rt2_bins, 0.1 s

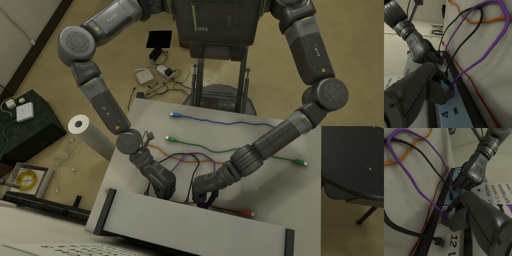R 648 -98 850, 65 0 -76, 9 99 7, 4, tips 16 33 124, 16 59 125, 7 44 65, -10 42 57, -21 41 52. L 653 31 852, 69 -7 -72, 8 100 -1, 4, tips 16 -32 123, 17 -57 125, 7 -45 63, -10 -43 56, -22 -41 51. Camera 756 89 1653, -41 -15 -90, -17 98 -9

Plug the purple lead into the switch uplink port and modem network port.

0 128 128 128 128 128 128 255 128 128 128 128 128 128 128 128 128 128 128 128 128 128 128 128 128 128 128 128 128 255 128 128 128 128 128 128 128 128 128 128 128 128 128 128 128
